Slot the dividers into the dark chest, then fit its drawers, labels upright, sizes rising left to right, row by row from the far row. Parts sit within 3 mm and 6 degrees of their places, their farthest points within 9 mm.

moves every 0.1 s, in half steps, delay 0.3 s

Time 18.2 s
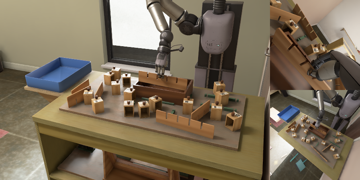C527 R529649571498600504462503407001t512532605i520547605m505546605r491537547e521558648

hold
R504500500
hold
R504502500500500498500
R502504500
R500506500500500496500
R500508500498500494500
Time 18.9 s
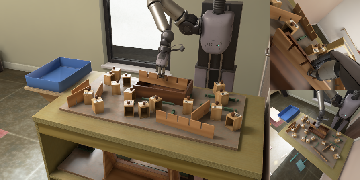C527 R530648571498600505462504407001t512532605i520547605m505546605r491537547e522557648

hold
hold
hold
R502500500
hold
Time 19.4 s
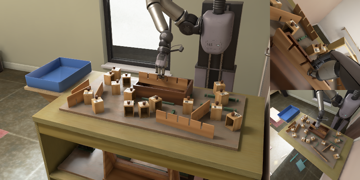C527 R530649571501600504462504407001t512532605i520546605m505546605r491537547e521559649

hold
R500506500t501514495i499494498m500494497
R498516502500500498500t502517493i498492497m500492496
R498534502
R498548500t502517493
R502558500m499491496
R502558498
R502550498
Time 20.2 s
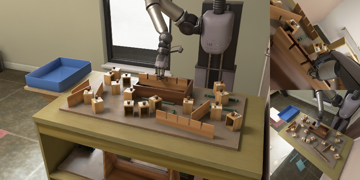C527 R529652572501600504462504407000t512533605i519546605m505546605r491537547e518562648

R502540500
R502524500
hold
hold
hold
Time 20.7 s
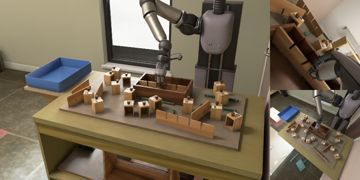C527 R529662571502600504463504407000t512533605i519546605m505546605r491537547e514569645

R500502500t501513495i499494498m500494497
R500500500t500504499i500498499m500498499
Rt500499500i500501500m500501500
R502498500t500498500i500502500m500502500
R502494500t500497500i500503500m500503500
R502488500t500496500i500504500m500504500
R502474500t500493500i500506500m500506500r500499503
R502458496i500504500r500498505
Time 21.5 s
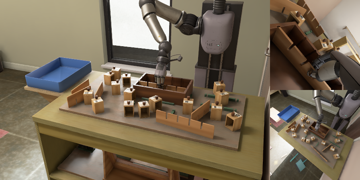C527 R529663572502600504462504407005t512531605i519548605m505548605r491537547e514570645

R507436480498502502500t501497499r500498506
R511420455498504502500i501501500m501501500r500498505
R518428421498506502500
R526448388500508500500r500500502
R533474368500510500500
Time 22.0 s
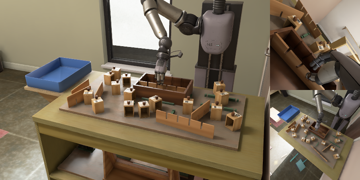C527 R529654569501600503462503408016t513525604i519553605m505554605r491534553e518563645

R536490356498510500500
R538498354496510500500
R538498354496510502500
R536500356496510502500
R536500356496510502500
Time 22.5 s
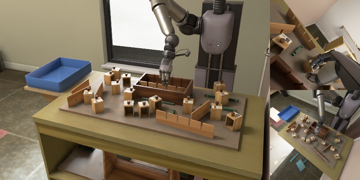C527 R534647544501600503456503410016t513525604i520554605m506554605r491534555e528559623

R536500356496510500500
R536500356496510502500
R534506362498510502500
R533514374498508502500
R525522404498506500500
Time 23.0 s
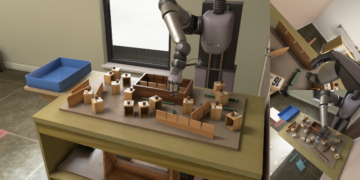C527 R541647515500600501449501414016t513525604i520554605m506554605r491534555e540568600

R516526437
R506520470
R501512488498502502500
hold
hold
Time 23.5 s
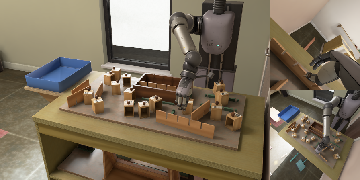C527 R546652496500600501446501416016t513525604i520554605m506554605r491534555e551585587

hold
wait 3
R502496504
hold
hold
hold
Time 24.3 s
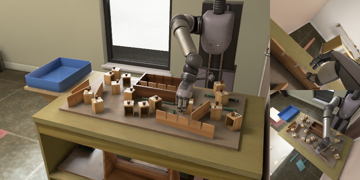C527 R545652495499600500445500416016t513525604i520554605m506554605r491534555e551585587

hold
R502506500
R500516500500498500500e492516500
R500534498498496500500
R500548498498496498500
R502558498
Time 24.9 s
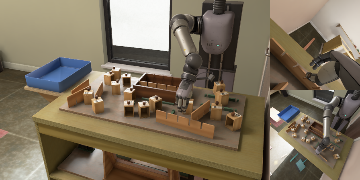C527 R545653495499600501445500416016t513525604i520554605m506554605r491534555e551586587

R502558498500498500500
R502550500
R502538502t500502500i500497500m500496500
R502522502t500503500i500496500m500495500
R502512502i500496500
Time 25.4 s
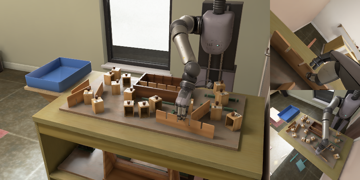C527 R545664495500600500447500415016t513525604i520554605m506554605r491534555e551593585

Rt500503501i500496500m500495500
Ri500496500m500495500
Rt500503500i500495500m500495500
Rt500505500i500495500m500495500
Ri500495500m500498500
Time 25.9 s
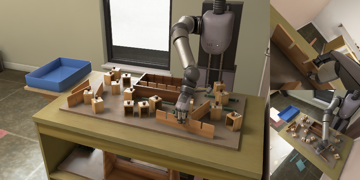C527 R545667495500600500447500415007t513528605i520548605m506547605r491534555e552595585

Rt500503499i499500500m499498499
Rt500507497i499498498m499497497r500500499
Rt501509496m499496497r500500497
hold
Ri499496499m500495499
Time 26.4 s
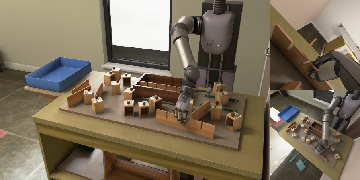C527 R545667495500600500447500415002t513530605i520545605m505545605r491534555e552595585

Rt500508498i499495499m500495498r500500498
Rr500500498
R502490502
R502476502r500500498
R502452502
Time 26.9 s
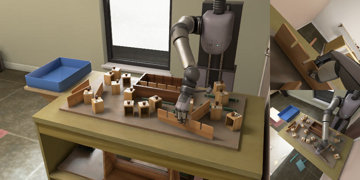C527 R545667495500600500447500415001t513531604i520545605m505544605r491534552e552595585

R502422502r500501498
R500398506500494500500
R499382514500486500500e470430530
R498392528500472500500r500501498e450430543
R495418544500456500500
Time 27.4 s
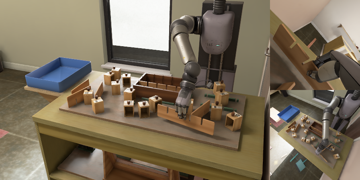C527 R545657495500600500448500415001t513530604i520545605m505544605r491535549e551588586

R493448556500444500500
R494470562500436500500
R496484562500434498500
R496492562500432498500
R496496564500434500500
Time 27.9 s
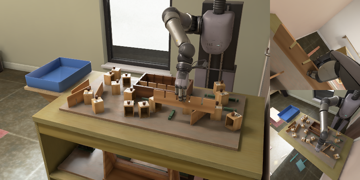C527 R544642502500600500470500405001t513530604i520545605m505544605r491536547e541578594

R494498564500432500500
R494498564500432500500e433544556
R494498564500432500500e441550551
R496498564502432500500e451550547
R496498564500432500500
